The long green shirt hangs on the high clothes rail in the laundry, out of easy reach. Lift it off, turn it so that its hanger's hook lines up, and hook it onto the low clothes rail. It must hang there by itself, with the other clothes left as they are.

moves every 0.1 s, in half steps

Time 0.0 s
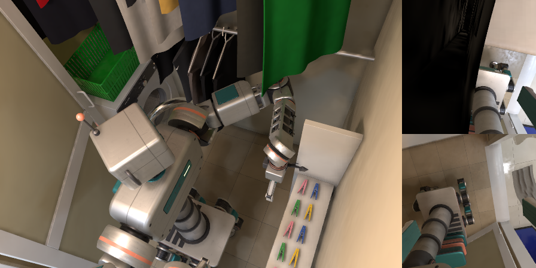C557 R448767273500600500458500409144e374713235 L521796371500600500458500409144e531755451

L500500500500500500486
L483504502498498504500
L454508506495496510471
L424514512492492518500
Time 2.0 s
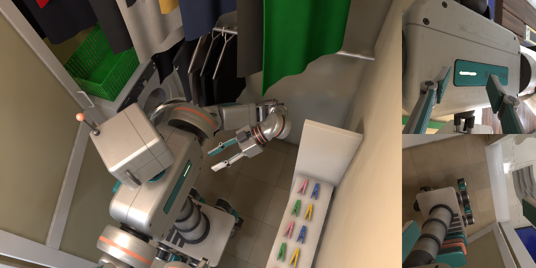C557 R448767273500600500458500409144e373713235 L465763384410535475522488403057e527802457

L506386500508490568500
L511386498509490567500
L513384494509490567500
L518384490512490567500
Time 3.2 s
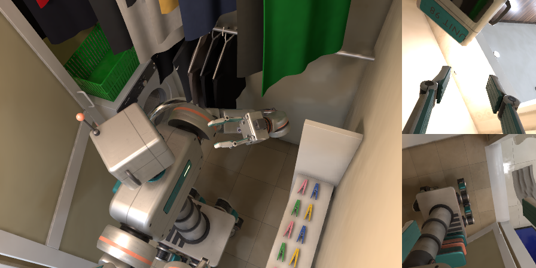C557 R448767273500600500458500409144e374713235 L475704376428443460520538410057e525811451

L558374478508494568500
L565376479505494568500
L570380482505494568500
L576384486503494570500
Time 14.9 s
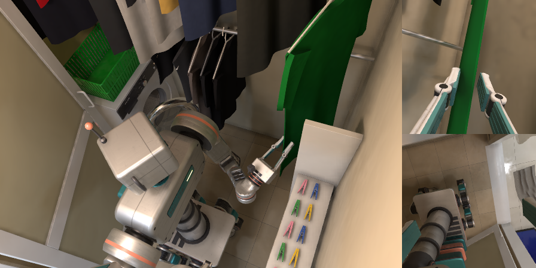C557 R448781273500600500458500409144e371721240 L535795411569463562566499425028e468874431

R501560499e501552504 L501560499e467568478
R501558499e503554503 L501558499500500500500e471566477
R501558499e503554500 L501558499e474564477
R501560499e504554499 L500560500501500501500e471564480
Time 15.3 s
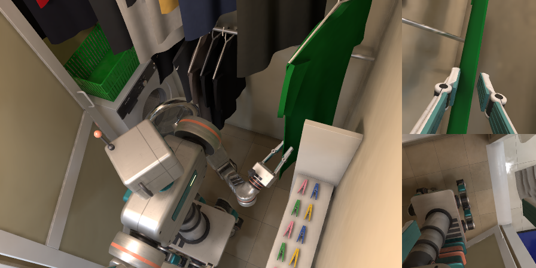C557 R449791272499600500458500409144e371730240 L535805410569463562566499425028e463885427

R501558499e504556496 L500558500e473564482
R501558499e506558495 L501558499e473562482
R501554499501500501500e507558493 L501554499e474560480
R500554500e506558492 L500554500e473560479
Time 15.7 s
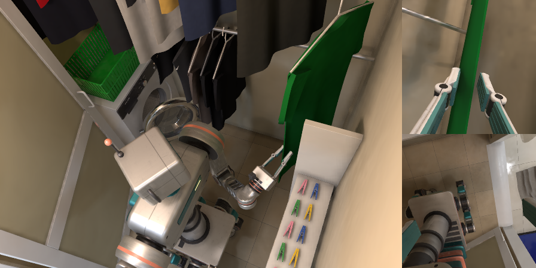C557 R449801272499600500458500409144e371739240 L536814410570464562566500425028e458895423

R499552501e505560493 L499552501e470560476
R497548503500500500500e502560493 L499544501500500497500e475560472
R496536501499500499500e499556496 L499532501e481554466
R496520501e496538498 L496516501e479534468
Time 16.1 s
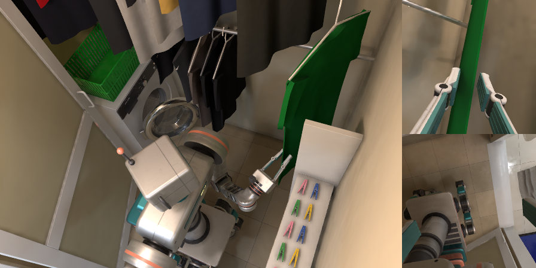C557 R449809272499600501458500409144e372749239 L536822410570464562566499425028e454905418

R496506501499500499500 L496504501502500496500e481516476
Le486504491
hold
L500504500501500499500
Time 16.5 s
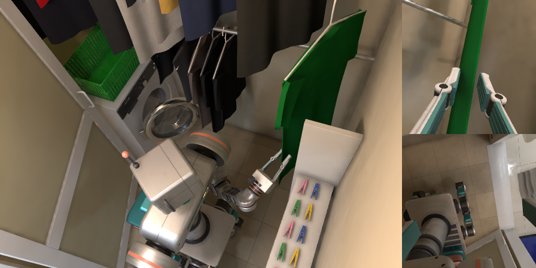C557 R448809273500600500458500409144e371752239 L535822411569463562566498425028e451907415

hold
hold
L494530505501502499500
L488562511503506497500
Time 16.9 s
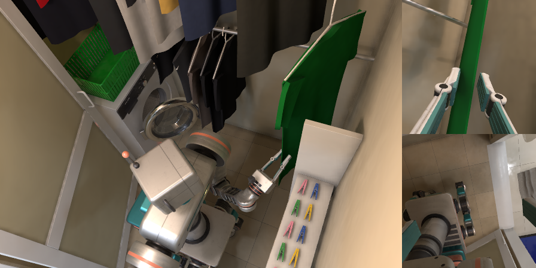C557 R448810273500600500458500409144e371751239 L535824411569463562566498425028e450907415

R500502500 L479594516506508497500e422500602
L475612520506510497500e412492617
L472624523506512500500e406480617
L470632524506512500500e406472611
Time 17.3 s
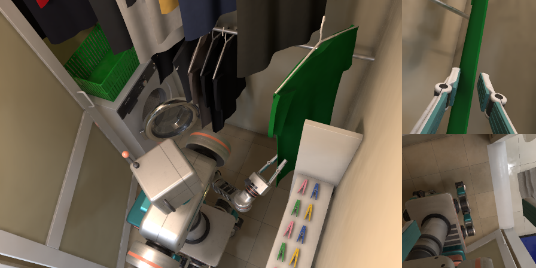C557 R448810273500600500458500409144e371751239 L531841414571460558562498422028e436907433

L470636527504512502500e414464602
L469638528504512502500e423462588
L470638530503512503500e432462574
L471638531503512503500e440464562
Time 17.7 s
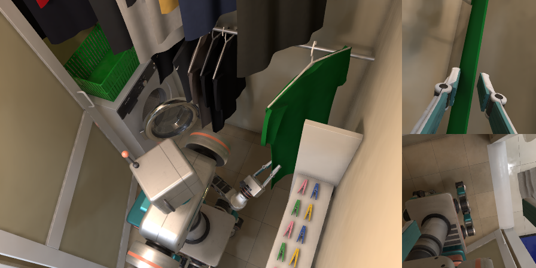C557 R448810273500600500458500409144e371751239 L526864418575459552556500417028e423901448

L474636534503512503500e451466550
L475636538501510504500e460470539
L478634544500508506500e467474532
L483632550498508507500e477480526
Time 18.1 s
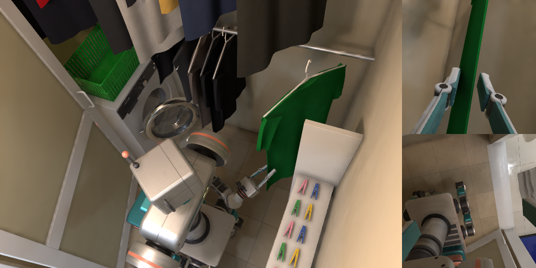C557 R448810273500600500458500409144e371751239 L522886424579461547551501414028e415896455

L494626562498506507500e486484523
L506620575497502508500e497490524
L524604589
L542588600497496506500
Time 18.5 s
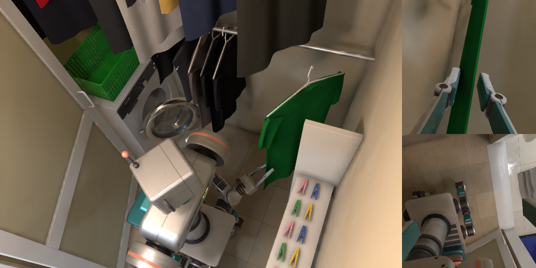C557 R448810273500600500458500409144e371751239 L522907436582465546549501413028e414894459

L560568608500494503500
L572552610500492500500
L581540608500492497500
L584532605500492494500
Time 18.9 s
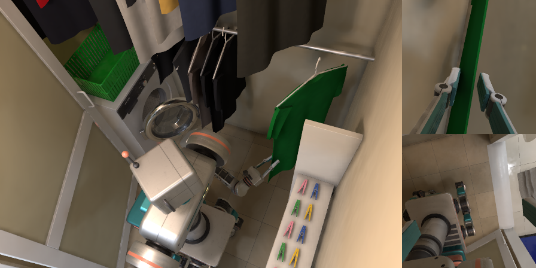C557 R448810273500600500458500409144e371751239 L533917453580466549552501415028e421895463

L581526596502492493500
L571520584503492494500
L548514556
hold
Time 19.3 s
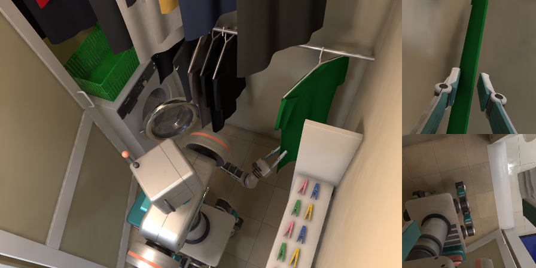C557 R448810273500600500458500409144e371751239 L545921468577464552556500417028e431898465

hold
hold
L500498500
L500498500502500496500
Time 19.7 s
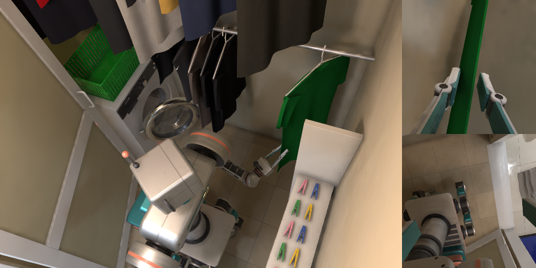C557 R448810273500600500458500409144e371751239 L546921469577464552556500417028e432898465

hold
hold
hold
L507498520
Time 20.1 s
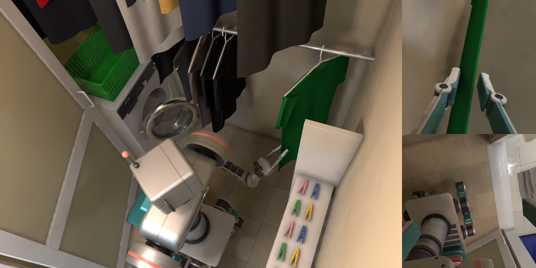C557 R448810273500600500458500409144e371751239 L546921469577463552556500417028e432898465

L518496541
L525498555501502499500
L525502555e522488534
L523510549
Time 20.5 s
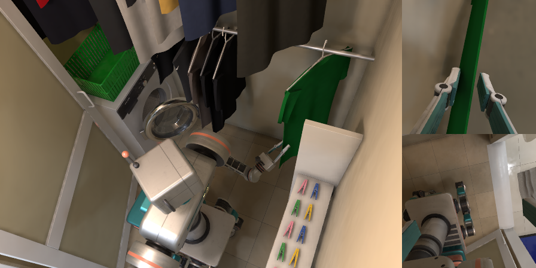C557 R448810273500600500458500409144e371751239 L550921477578463551555500417028e435897469

L519516542
L515526532
L510534523497498500500
L505542512494498503500
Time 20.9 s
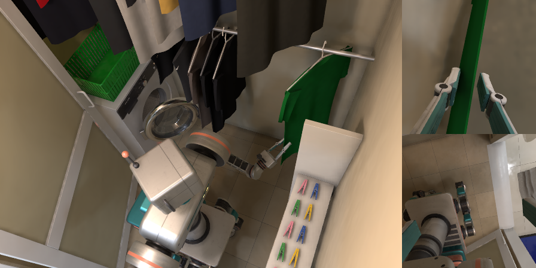C557 R448810273500600500458500409144e371751239 L552926483577462551555501417028e439897470

L499546501
L496548490
L495548486
L495534488
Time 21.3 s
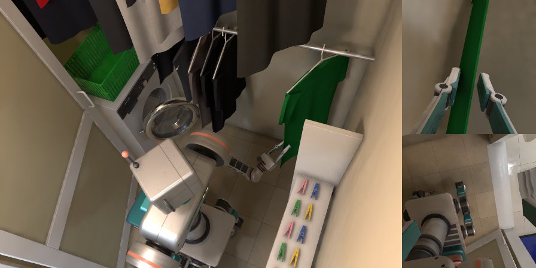C557 R448810273500600500458500409144e371751239 L552934481577464552556499417028e441900466

L498518491
hold
hold
hold
L497506500501500501540
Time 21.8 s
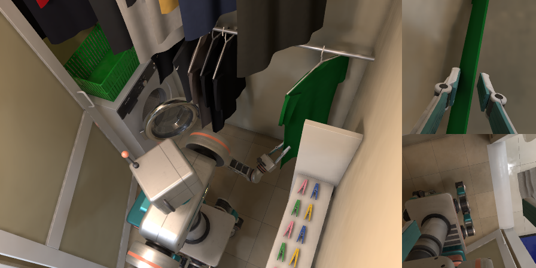C557 R448810273500600500458500409144e371751239 L552935481577464552556499417028e442901464

L497506500501500501540
L497506500501500501540
L500500500501500499540
L500500500501500499517
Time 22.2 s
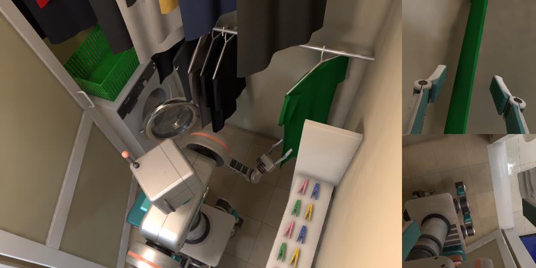C557 R448810273500600500458500409144e371751239 L551935481577464552556500417070e442901464

L500500500
hold
hold
L499496499
L489482494
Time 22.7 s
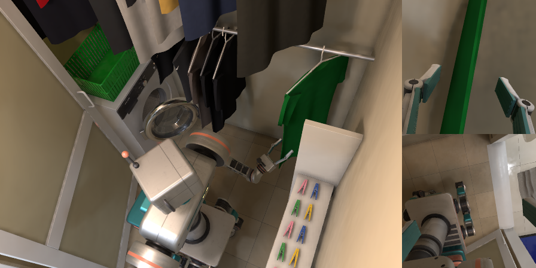C557 R448810273500600500458500409144e371751239 L551935481577463552556500417085e442901464

L479464486
L466450477
L453442469
L440440460
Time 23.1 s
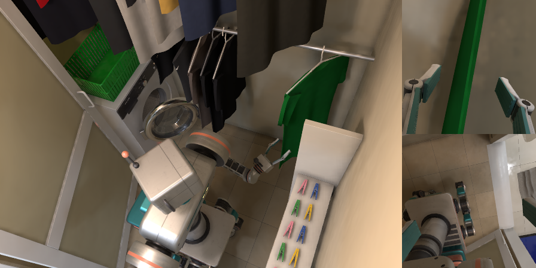C557 R448810273500600500458500409144e371751239 L545927477577464552556500417085e435898466

L430438452
L421440448
L418444445
L418450445
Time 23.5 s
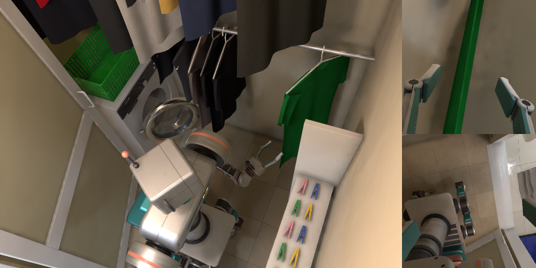C557 R448810273500600500458500409144e371751239 L533917468578464552556500417085e422894467

L426458451e442476496
L448472466
hold
hold
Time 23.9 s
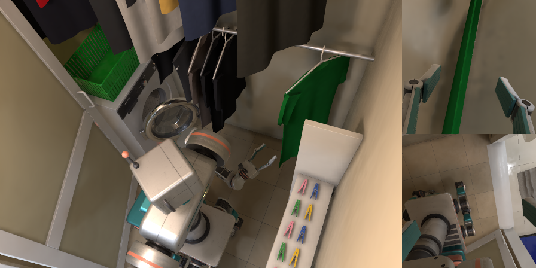C557 R448810273500600500458500409144e371751239 L524913463577464552556500417085e414890467

hold
hold
hold
L500500500
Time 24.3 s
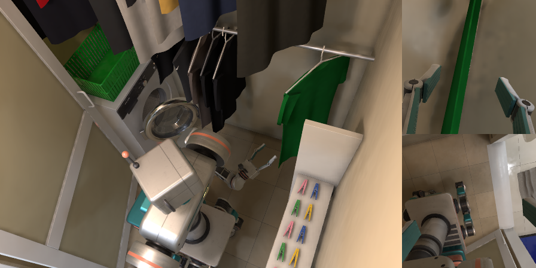C557 R448810273500600500458500409144e371751239 L524913463577463552556500417085e414891467

hold
hold
hold
hold
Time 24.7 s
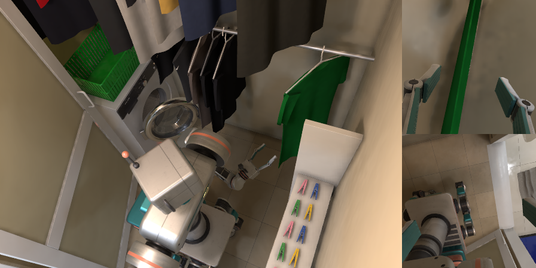C557 R448810273500600500458500409144e371751239 L524913463577463552556500417085e414891467

done
